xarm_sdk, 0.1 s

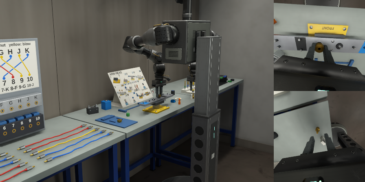R 209 -457 82, 0 1 -100, -100 1 0, 35. L 283 -26 107, 0 0 -100, 18 98 0, 27. Base. Camera -866 1745 613, 59 -77 -22, -79 -61 -1
right.set_servo_cartesian([208.9, -457.4, 81.8, -179.9, 0.3, -90.4])
right.set_gripper_position(268)
left.set_servo_cartesian([283.4, -26.3, 107.3, -180.0, -0.2, 169.5])
left.set_gripper_position(209)
base.move(0.0, 0.0, 0.0)

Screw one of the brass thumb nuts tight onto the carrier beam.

right.set_servo_cartesian([209.1, -457.6, 81.6, -180.0, 0.3, -90.4])
left.set_servo_cartesian([284.1, -27.4, 106.2, -179.9, -0.2, 168.4])
left.set_gripper_position(325)
base.move(0.1, 0.0, 0.0)
